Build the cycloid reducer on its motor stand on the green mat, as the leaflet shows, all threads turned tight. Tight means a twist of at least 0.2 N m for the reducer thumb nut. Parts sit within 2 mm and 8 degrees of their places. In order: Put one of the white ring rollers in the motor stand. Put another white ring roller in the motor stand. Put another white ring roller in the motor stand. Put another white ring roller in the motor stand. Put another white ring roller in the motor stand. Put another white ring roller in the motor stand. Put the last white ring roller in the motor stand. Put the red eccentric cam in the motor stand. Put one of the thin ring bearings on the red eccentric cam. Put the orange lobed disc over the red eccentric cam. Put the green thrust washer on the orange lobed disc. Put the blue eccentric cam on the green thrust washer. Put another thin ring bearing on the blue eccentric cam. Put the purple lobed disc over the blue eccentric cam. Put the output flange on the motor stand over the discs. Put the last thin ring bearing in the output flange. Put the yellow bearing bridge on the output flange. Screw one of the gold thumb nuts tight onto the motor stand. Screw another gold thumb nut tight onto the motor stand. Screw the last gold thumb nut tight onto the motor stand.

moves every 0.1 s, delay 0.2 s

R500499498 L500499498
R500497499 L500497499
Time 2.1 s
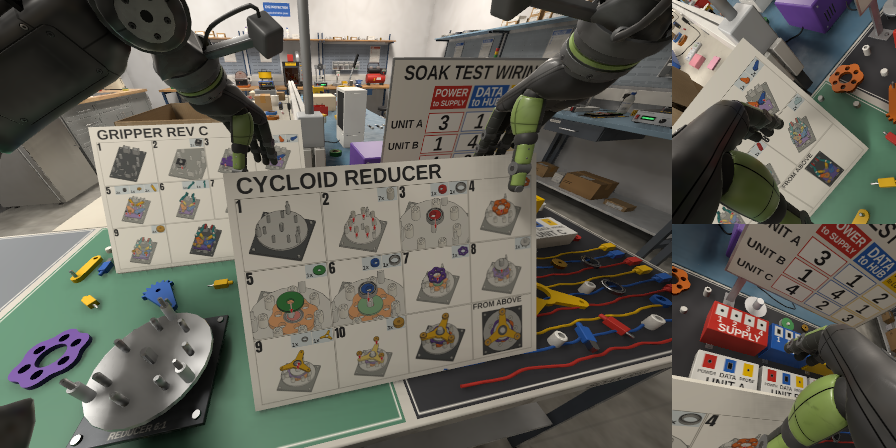C536 R560532329500600500516500599096t515488623i521606624m504606625r487607622l472604602e611519264 L467539340500600499485499401096t515512623i521394624m504394625r487393622l472396602e399524292 E509535

R500493499e500494500 L500492499e500494500
R500486499e500487500 L500486499e500487500
R500480498e500482500 L500481498e500482500
R500476498e499479500 L500477498e501479500
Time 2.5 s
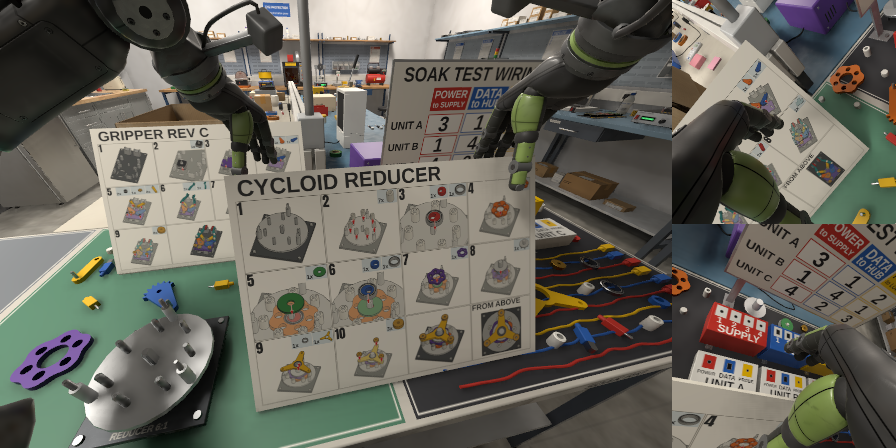C536 R560531329500600500516500599096t515488623i521606624m504606625r487607622l472604602e611520264 L467539340500600499485499401096t515512623i521394624m504394625r487393622l472396602e399525292 E509535

R500475499e499478500 L500474499e501478500
R500476499e499479500 L500475499e501478500
R500480499e500481500 L500480499e500481500
R500480499e500481500 L500481499e500481500
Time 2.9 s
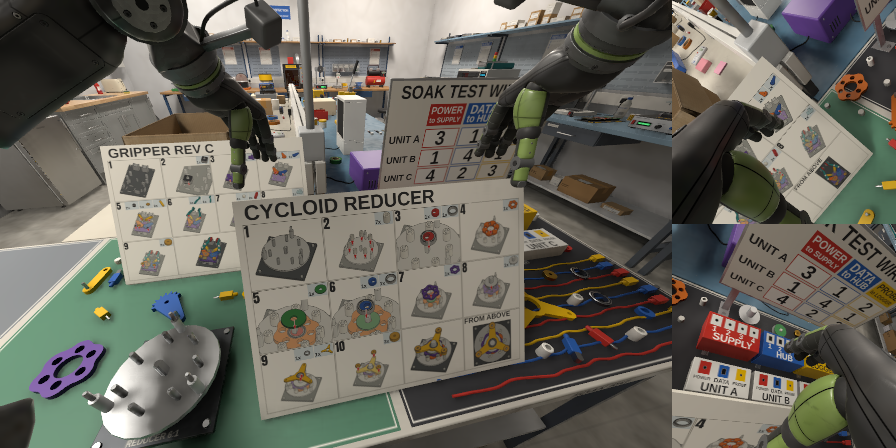C536 R560530329500600500516500599096t515488623i521606624m504606625r487607622l472604602e611520264 L467537340500600499485499401096t515512623i521394624m504394625r487393622l472396602e399524292 E509535

R500479499e500481500 L500479499e500481500
R500480499e500481500 L500479499e500481501
R500480498e501481500 L500480499e500481501
R501479498e501480500 L500480499e500480500
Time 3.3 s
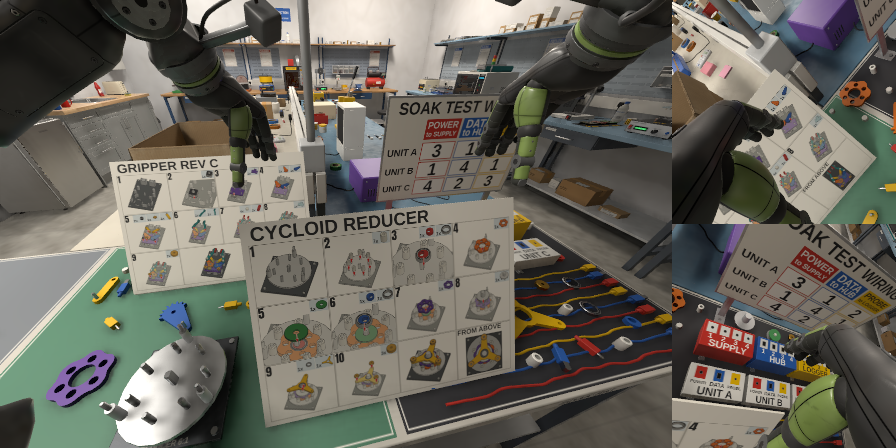C536 R560529329500600500516500599096t515488623i521606624m504606625r487607622l472604602e611519264 L467537340500600499485499401096t515512623i521394624m504394625r487393622l472396602e399524292 E509535

R500479499e501480500 L500480499e500480500
R500479499e500480500 L500479498e500479500
R500479499e500480500 L500479498e500480500
R500479498e500480500 L500479499e500480500
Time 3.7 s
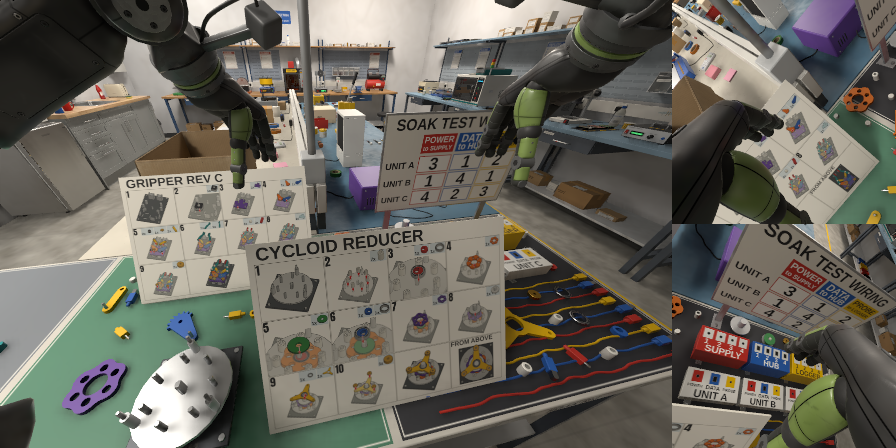C536 R560530329500600500516500599096t515488623i521606624m504606625r487607622l472604602e611520264 L467538340500600499485499401096t515512623i521394624m504394625r487393622l472396602e399525292 E509535

R500479498e500480500 L500478499e500480501
R500482499e501481500 L500481499e500481501
R500487499e502484500 L501487499e498484500
R500493499 L500493498
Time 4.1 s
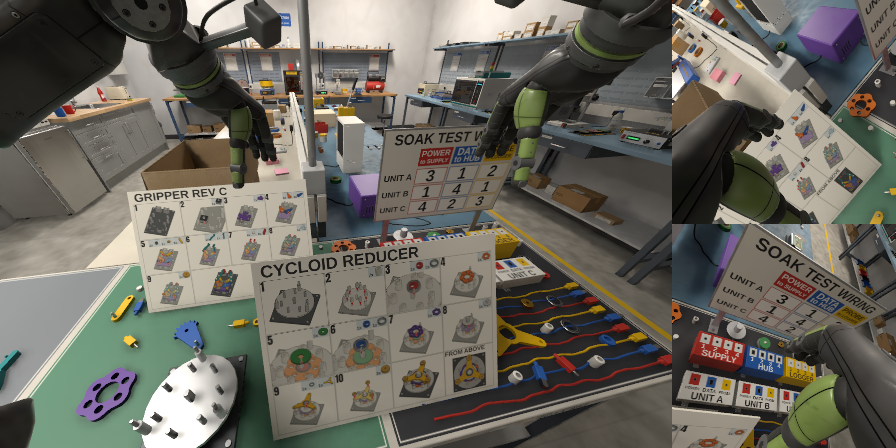C536 R560530329500600500516500599096t515488623i521606624m504606625r487607622l472604602e611519264 L467537340500600499485499401096t515512623i521394624m504394625r487393622l472396602e399524292 E509535

L500498498
hold
hold
hold
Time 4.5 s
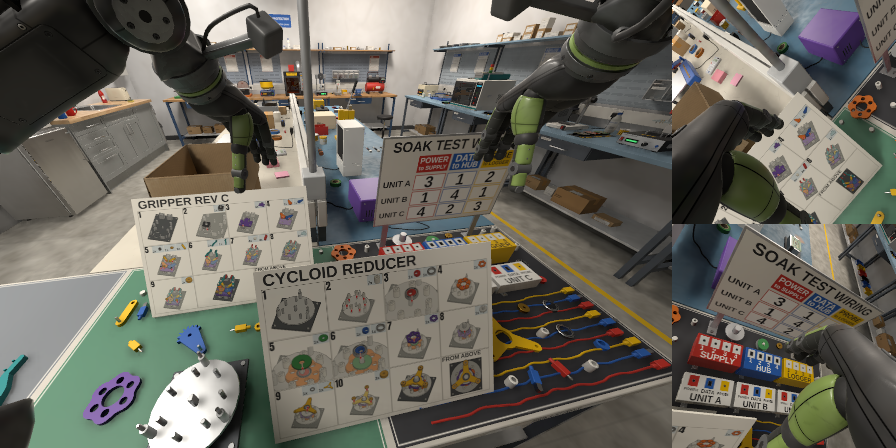C536 R560532329500600500516500599096t515488623i521606624m504606625r487607622l472604602e611519264 L467539340500600499485499401096t515512623i521394624m504394625r487393622l472396602e399524292 E509535

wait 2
R497500499500500502500
R492503498499500506500
R488505498498500509500
R484506498497500513500e503504501
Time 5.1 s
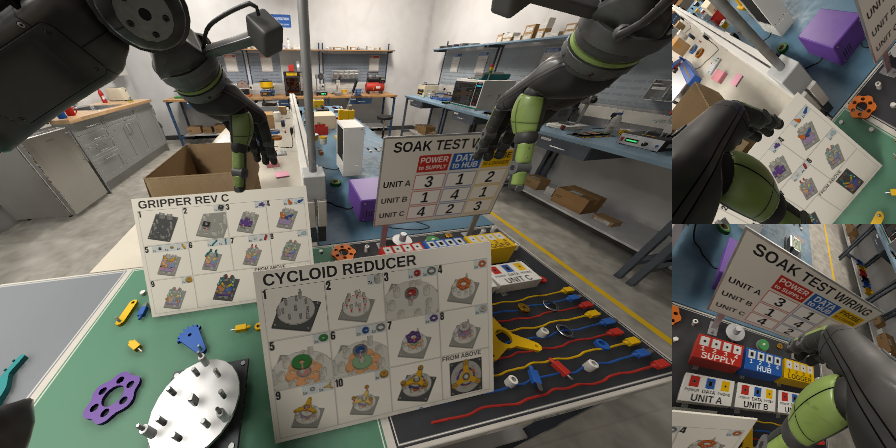C536 R560531329499600500516500599096t515488623i521606624m504606625r487607622l472604602e611519264 L467539340500600499485499401096t515512623i521394624m504394625r487393622l472396602e399524292 E509535

R479507498496500516500e503504501
R474507496495500520500e503507502
R470506494493501524500e504510503
R468503493490503527500e504510503
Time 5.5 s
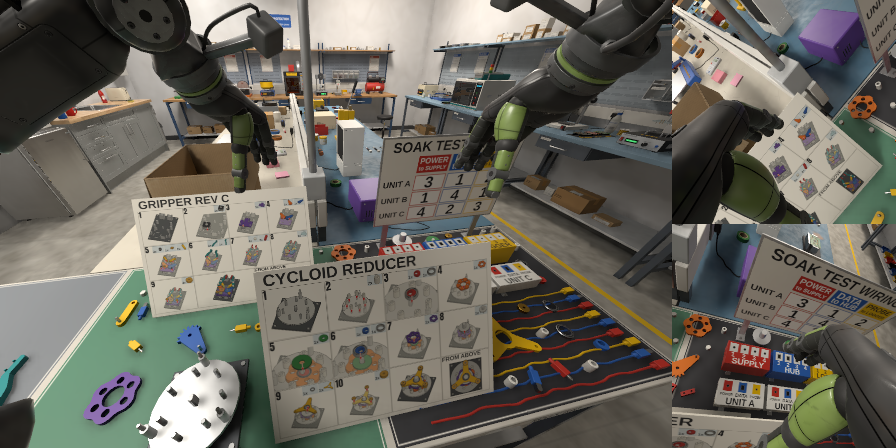C536 R552535328480598495515508599096t515488623i521606624m504606625r487607622l472604602e612521265 L467539340500600499485499401096t515512623i521394624m504394625r487393622l472396602e399524292 E509535

R466500491487504530500e505512503
R465496490484506533500e505514504
R465490490481507536500e506515503
R467484490477509539500e506516502
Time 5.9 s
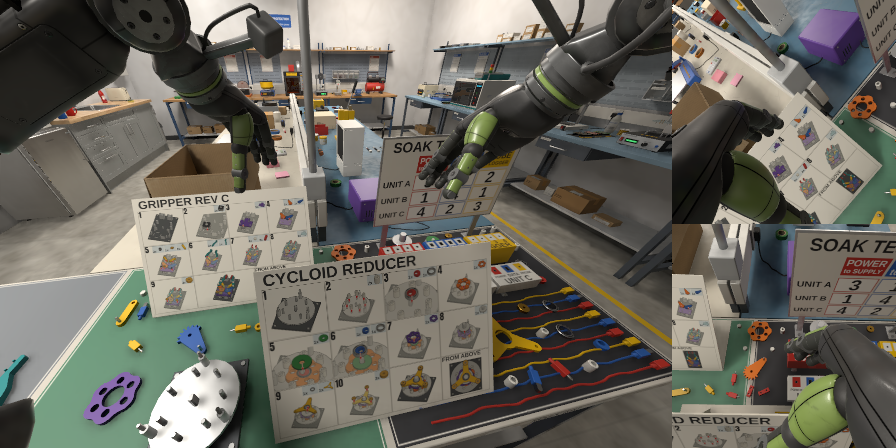C536 R536536325443581483512528595096t515488623i521606624m504606625r487607622l472604602e614526266 L467539340500600499485499401096t515512623i521394624m504394625r487393622l472396602e399524292 E509535

R472477492472511540500e506517502
R478470496468512542500e506518502
R486465501464512543500e507518501
R495461508459513545500e507519500
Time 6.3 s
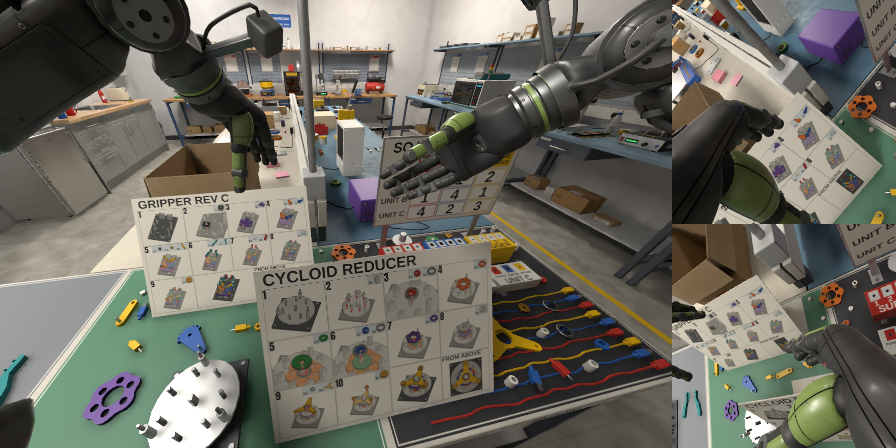C536 R520528321408529474498562578096t515488623i521606624m504606625r487607622l472604602e617532267 L467539340500600499485499401096t515512623i521394624m504394625r487393622l472396602e399524292 E509535

R505459516456513545500e507517498
R516461523454513545500e507515496
R526464528453512545500e507511494
R534471530453511545500
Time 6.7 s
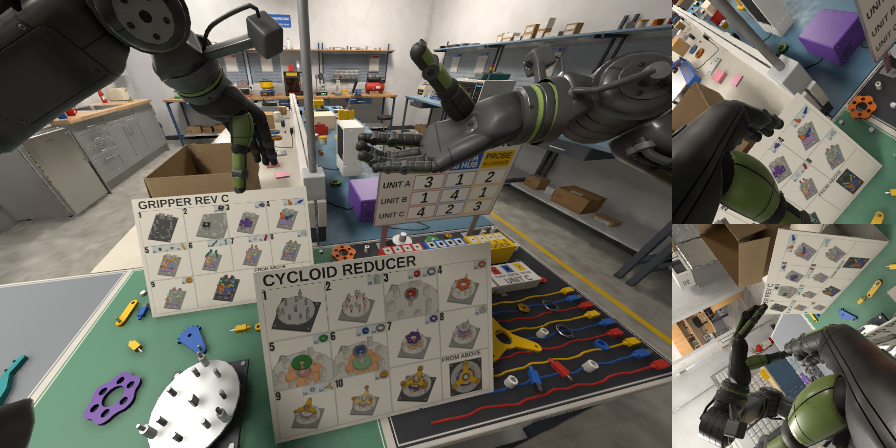C536 R517509326411455499458584535096t515488623i521606624m504606625r487607622l472604602e620540267 L467539340500600499485499401096t515512623i521394624m504394625r487393622l472396602e399524292 E509535

R540478531455511544500
R545485530456511544500
R545493526459511542500
R545501521462510541500
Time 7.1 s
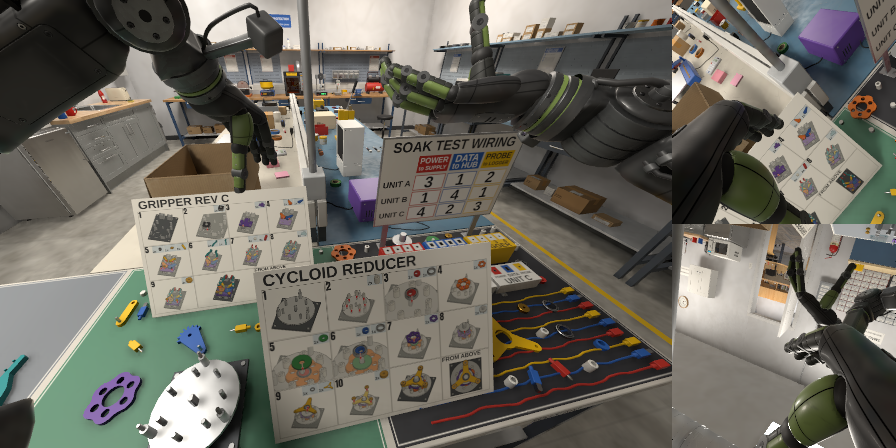C536 R533495342459429557412548496096t515488623i521606624m504606625r487607622l472604602e623544264 L467539340500600499485499401096t515512623i521394624m504394625r487393622l472396602e399524292 E509535

R544510516464510541500
R543518512464511540500
R540525506466512539500e505498489
R536530500468513539500e505498489
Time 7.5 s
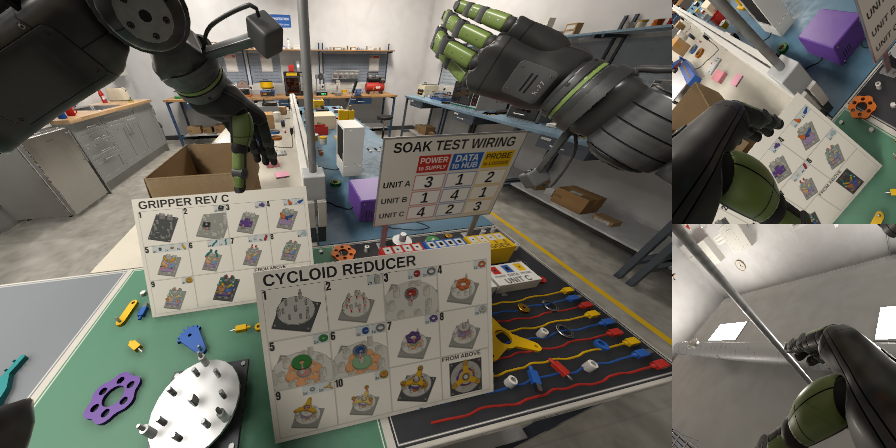C536 R555497354507466594401484501096t515488623i521606624m504606625r487607622l472604602e625545259 L467539340500600499485499401096t515512623i521394624m504394625r487393622l472396602e399524292 E509535

R532535495469513537500e504499490
R528537489470514535500e504499490
R524538484471515533500
R521538479473515529500
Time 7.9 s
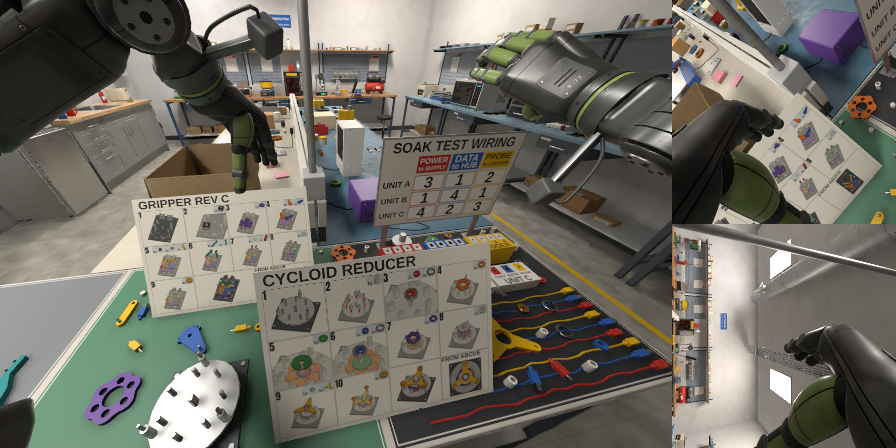C536 R572513355527525593428441537096t515488623i521606624m504606625r487607622l472604602e628544254 L467539340500600499485499401096t515512623i521394624m504394625r487393622l472396602e398524292 E509535

R520538476474516526500
R519534473476517523500
R518531470478518520500
R519527469479517516500
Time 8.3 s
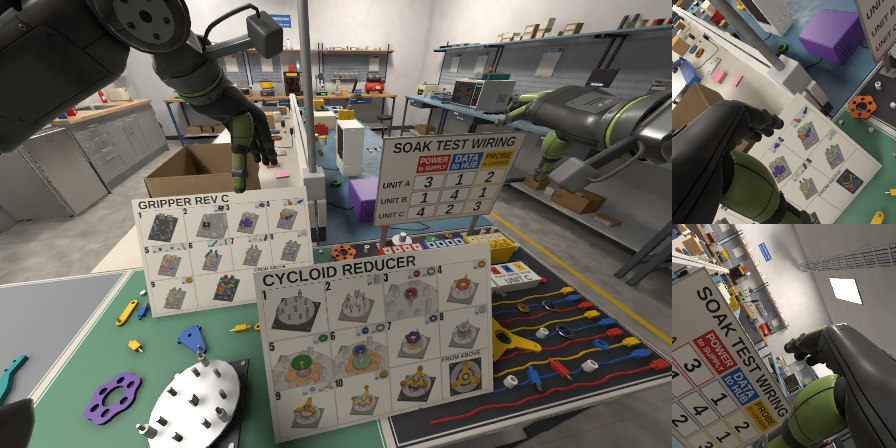C536 R582532346522572566470441575096t515488623i521606624m504606625r487607622l472604602e630545249 L467539340500600499485499401096t515512623i521394624m504394625r487393622l472396602e398524292 E509535

R520524469480515514500
R520519469482514511500
R520516469483513509500
R519513471484511507500
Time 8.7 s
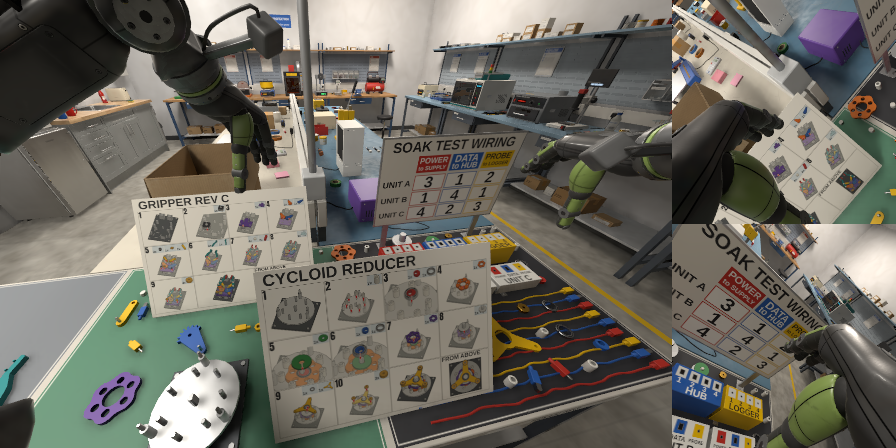C536 R590546332512593535505464593096t515488623i521606624m504606625r487607622l472604602e631546244 L467539340500600499485499401096t515512623i521394624m504394625r487393622l472396602e398524292 E509535

R516509475487508506500
R513506478489506505500
R510505481491505504500
R507503485493503502500
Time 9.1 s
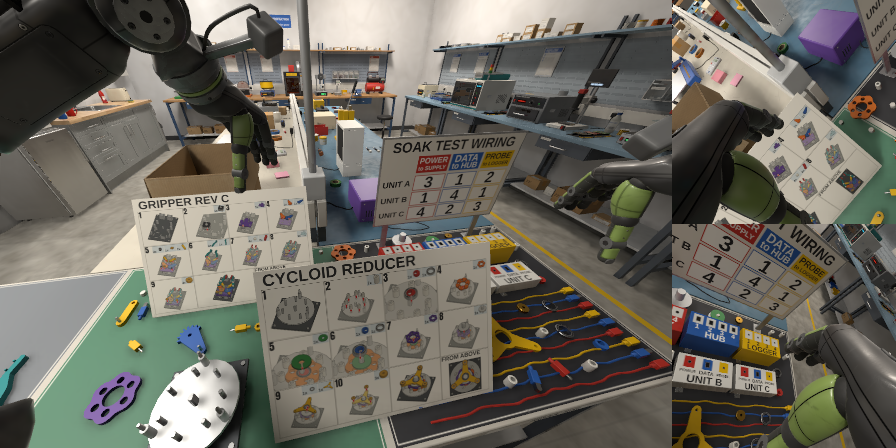C536 R598553319504599511524488596096t515488623i521606624m504606625r487607622l472604602e633547239 L467539340500600499485499401096t515512623i521394624m504394625r487393622l472396602e398524292 E509535

R504501490496502501500
R501500495498501501500
hold
hold
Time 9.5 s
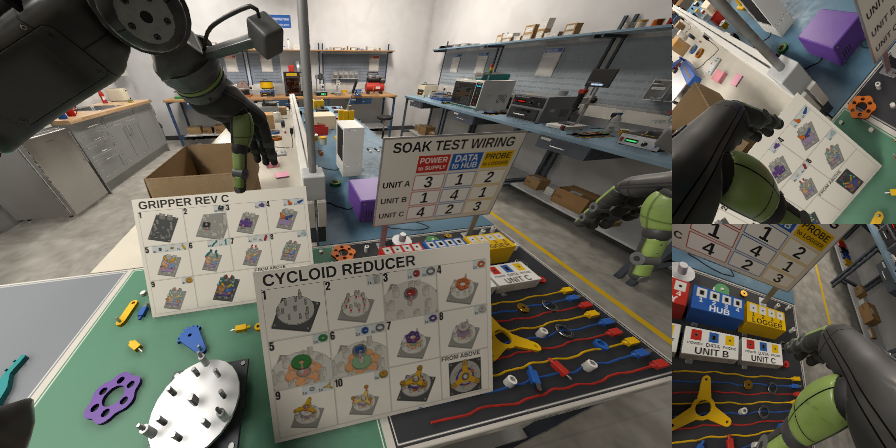C536 R601555312500600501529499596096t515488623i521606624m504606625r487607622l472604602e633547237 L467539340500600499485499401096t515512623i521394624m504394625r487393622l472396602e398524292 E509535

hold
hold
R499498498
R499497498
hold
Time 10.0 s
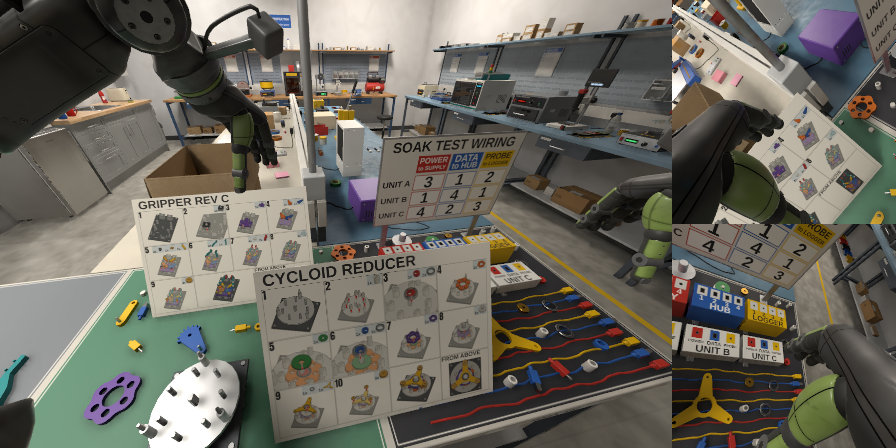C536 R602555312500600500529500596096t515488623i521606624m504606625r487607622l472604602e633547237 L467539340500600499485499401096t515512623i521394624m504394625r487393622l472396602e398524292 E509535

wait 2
E494504
E478514
E464524
E463525
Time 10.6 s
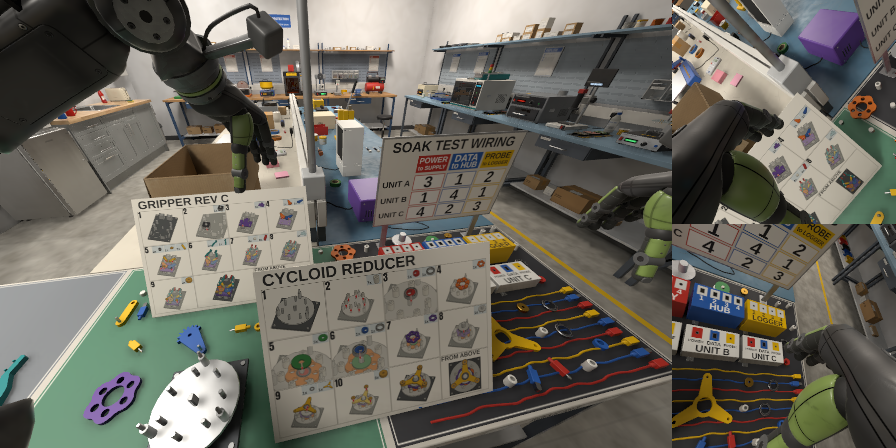C536 R601554313500600500529500596096t515488623i521606624m504606625r487607622l472604602e633547237 L466539340500600499485499401096t515512623i521394624m504394625r487393622l472396602e398524292 E509535

hold
R499499499
hold
hold
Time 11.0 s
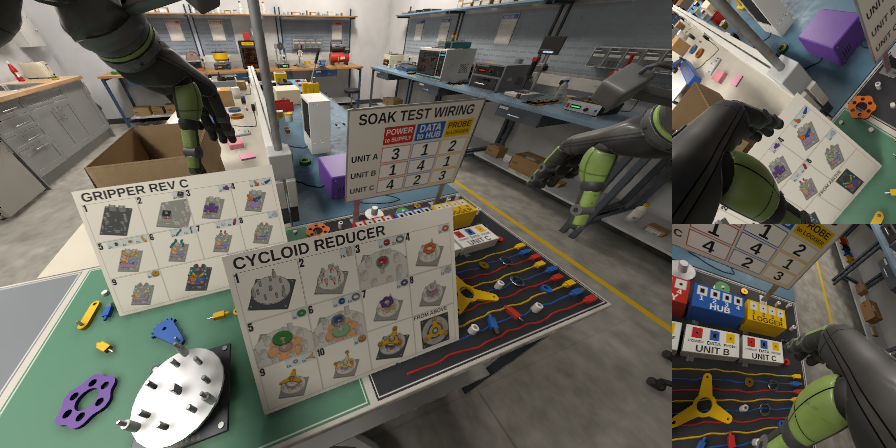C542 R588552326500600500515500599096t515488623i521606624m504606625r487607622l472604602e630545256 L451537335500600499499499400096t515512623i521394624m504394625r487393622l472396602e390522278 E501541

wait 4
Ri501500500r500493501l500499501
Ri502500500m501500500r500467498l502482507
Rm502500500r502438474l505451500
Ri502500500r502444453l507437475
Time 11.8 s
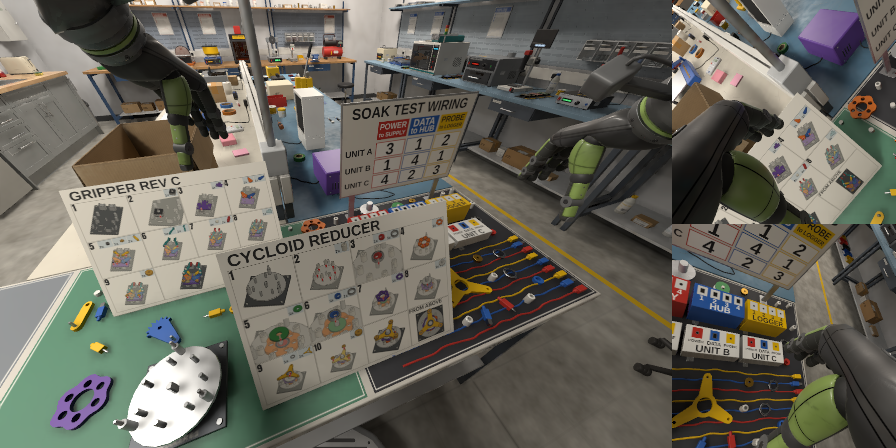C542 R587552328500600500514500599096t515488623i522606624m504606625r488603622l472603603e630545258 L449537334500600499500499400096t515512623i521394624m504394625r487393622l472396602e390522276 E500541

Rr503467451l505454452
Rr502492471l503482460
hold
Rl500502495
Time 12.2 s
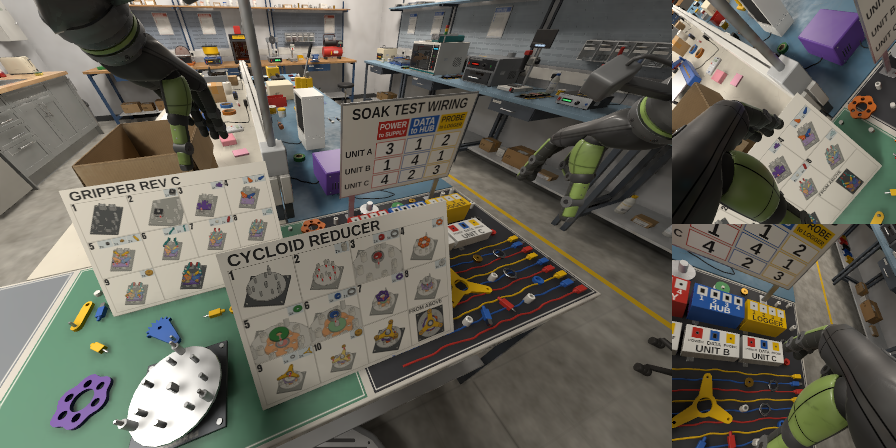C542 R587552327500600500514500599096t515488623i524605624m506606625r490540575l478537572e630545258 L449537334500600499500499400096t515512623i521394624m504394625r487393622l472396602e390522276 E500541

R501504499500499500500t500510501i500486501m500489500r500501496l501501496
R505514501500496500500t500512501i500485501m500488500
R509525503500493500500t500513501i500487500m500488500
R513535505500491500500t500512500i500489500m500488500
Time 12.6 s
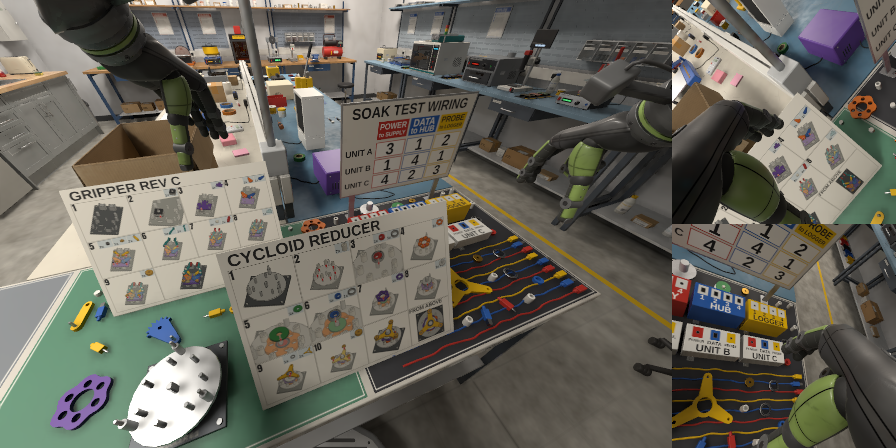C542 R588554328500600500513500599092t515493624i524598626m506601625r490540568l479539561e630545258 L449537334500600499500499400096t515512623i521394624m504394625r487393622l472396602e390522276 E500541

R515541506500489500500t500513500i500488500m500488500
R516544506500488500500t500512500i500488500m500488500
R516544506501488500500t500512500i500488500m500488500
R516543507501488500500t500511500i500488500m500488500
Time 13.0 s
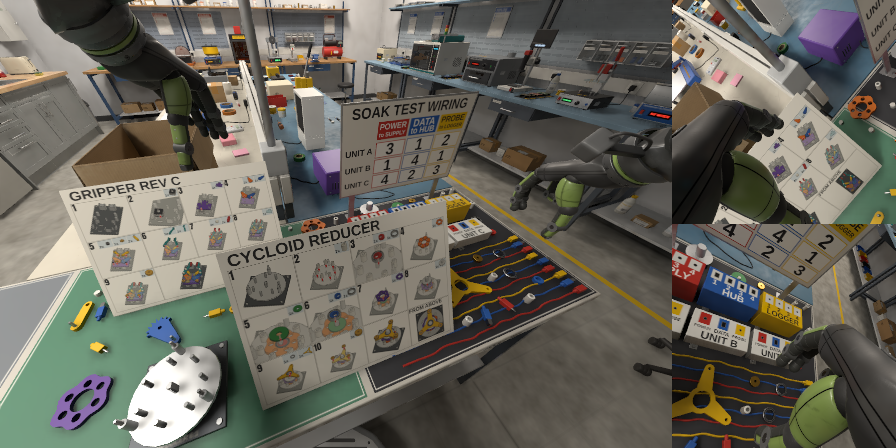C542 R593570331500600499498501600060t515508624i524582626m506585625r490540567l479539560e633551250 L449537334500600499500499400096t515512623i521394624m504394625r487393622l472396602e389522276 E500541

R515543507501489500500t500510500i500495500m500488500
R515544506500489500500t500508500i500495500m500495500
R516544506500488500500t500503500m500496500 L499499499
R516544507501488500500t500503500
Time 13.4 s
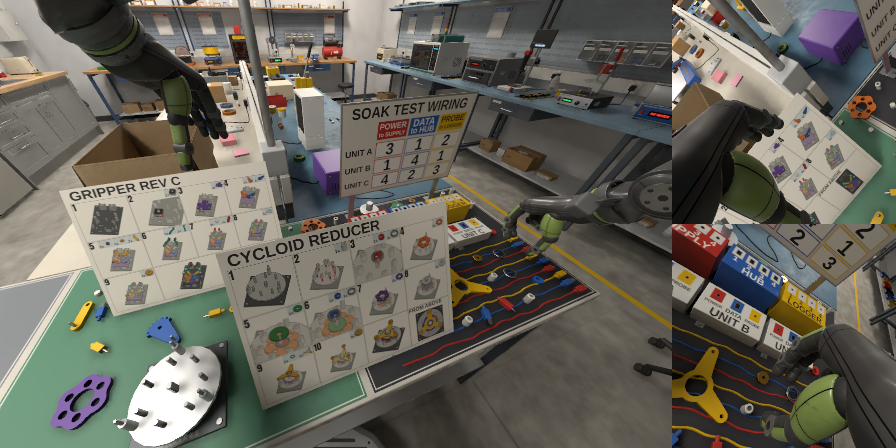C542 R600590334500600500480500598035t515521624i524570625m506571625r490540567l479539560e634555242 L449537334500600499500499400096t515512623i521394624m504394625r487393622l472396602e389522276 E500541

R515542506501489500500t500504499i500497499m500496499r500500499
R513538505500490500500t500502500i500500499m501499500
R510531504500492500500i500501500
R506523503501495500500
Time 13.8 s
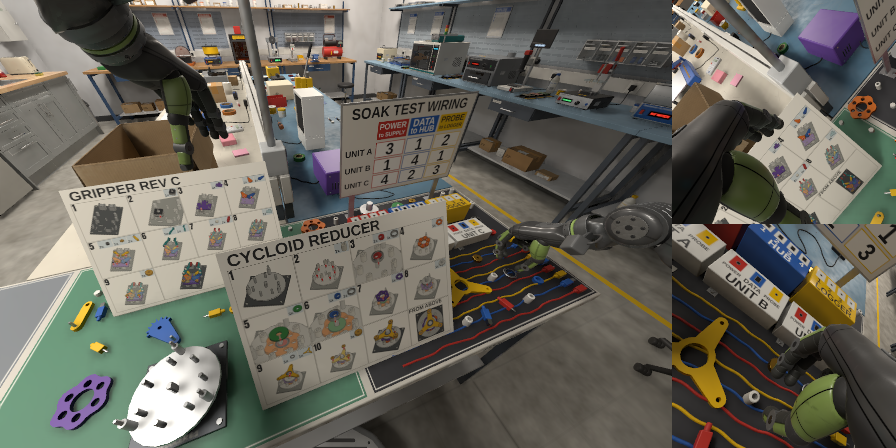C542 R608610338500600500463500593027t515526624i524567625m506568625r490540566l479539559e634557242 L449537334500600499500499400096t515512623i521394624m504394625r487393622l472396602e389522276 E500541

R502514501
R500505499
hold
hold
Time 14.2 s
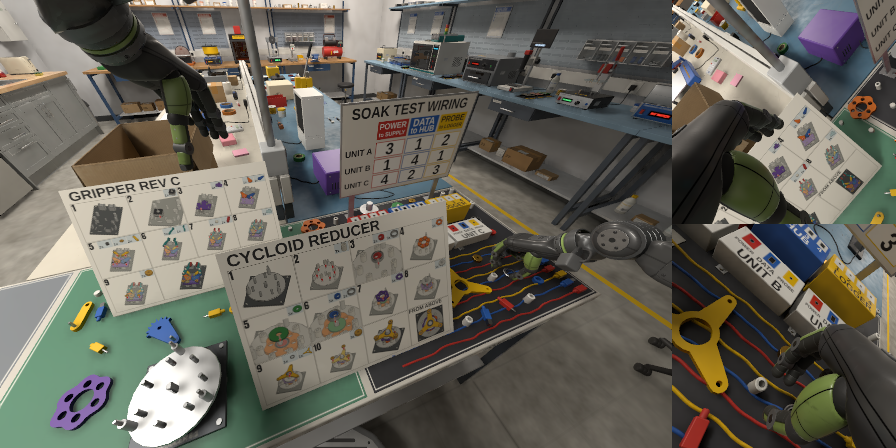C542 R610619339500600500458500591028t515526624i524569625m507568625r490540566l479539559e634559244 L449537334500600499500499400096t515512623i521394624m504394625r487393622l472396602e389522276 E500541

hold
hold
R498499500500495500500
R496499500500491500500
R494499499500487500500
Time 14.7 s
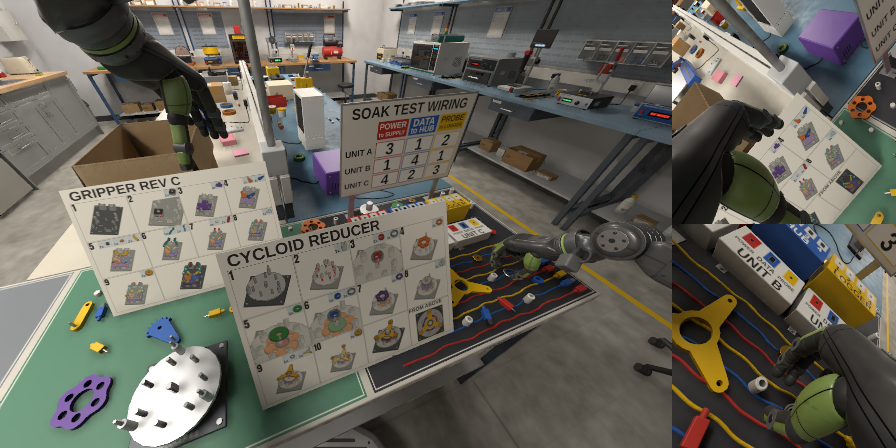C542 R610619339500600500457500590028t515526624i524569625m507568625r490540566l479539559e634559244 L449537334500600499500499400096t515512623i521394624m504394625r487393622l472396602e389522276 E500541

R493499499500485500500
R493499499500484500500
R494499499500484500500
R494500500500485500500
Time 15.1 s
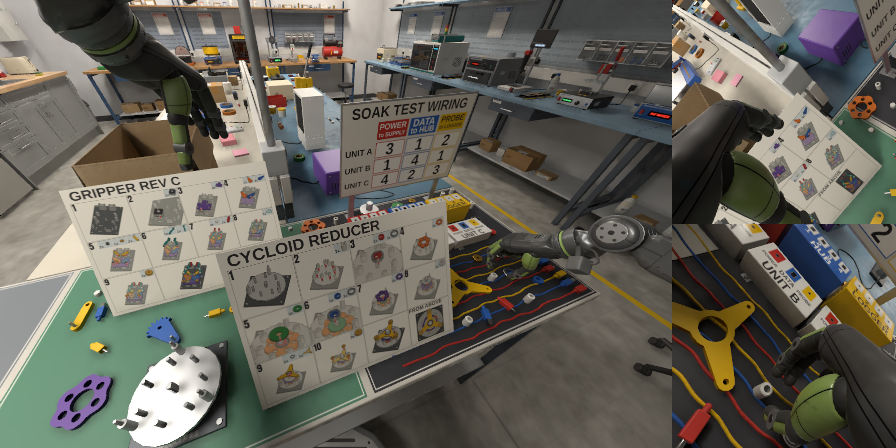C542 R608619339500600500440500580028t515526624i524569625m507568625r490540566l479539559e634560247 L449537334500600499500499400096t515512623i521394624m504394625r487393622l472396602e389522276 E500541

R495503500500488500500
R497511499500493500500
R499517498
R499517498
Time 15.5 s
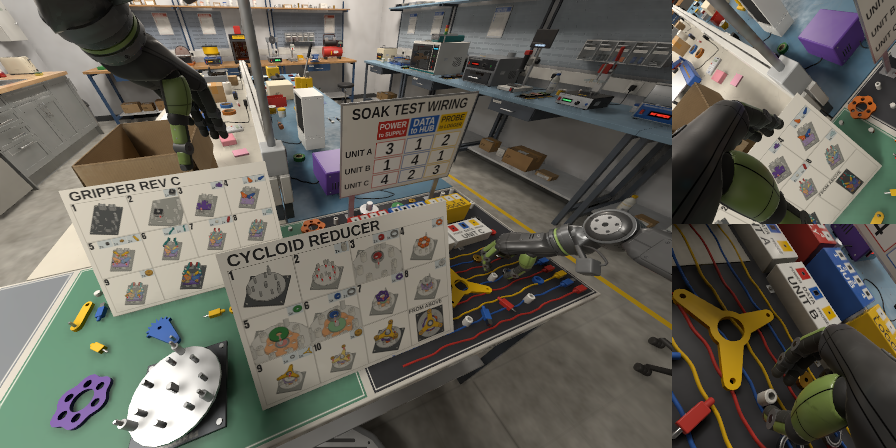C542 R606621339500600500425500566028t515526624i524569625m507568625r490540566l479539559e633561251 L449537334500600499500499400096t515512623i521394624m504394625r487393622l472396602e389522276 E500541

R499512499
R499506499
hold
hold
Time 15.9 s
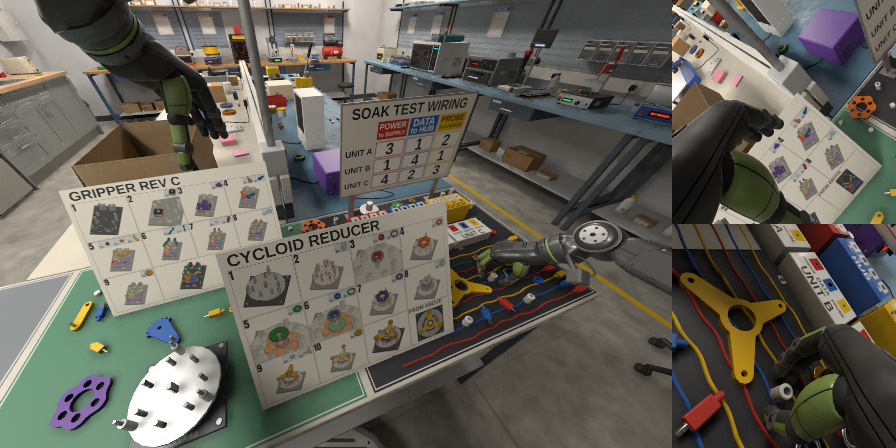C542 R606628339500600500424500565028t515526624i524569625m507568625r490540566l479539559e632563253 L449537334500600499500499400096t515512623i521394624m504394625r487393622l472396602e389522276 E500541

hold
R499500499
Ri500499500
Rm499500500
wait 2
R500500500t500505500i500495500m500495500
R501500500
Rt500506500i500495500m500495500
Rt500505500i500494500m500495500
